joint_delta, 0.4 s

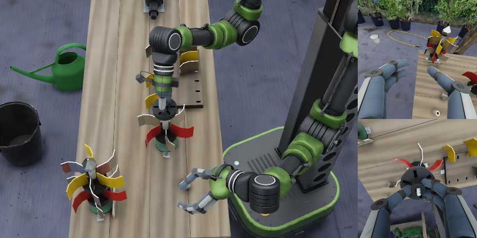R joints -15 12 109 26 -91 142, 532 -54 241, 0 -2 -100, -50 -86 1, 17, tips 0 -18 145, 12 17 147, -12 16 146. L joints 28 13 104 69 -104 47, 622 303 323, 78 -28 -56, -34 -94 0, 40, tips 0 29 145, 12 -28 147, -12 -28 147. Torso joints 740. Base. Camera 873 844 1543, -23 -52 -82, -91 41 -1

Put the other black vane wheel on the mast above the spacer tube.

R500474452502568466485t500510496i500492497m500492497 L500500500500500500499t500499500i500500500m500501500 B500500500
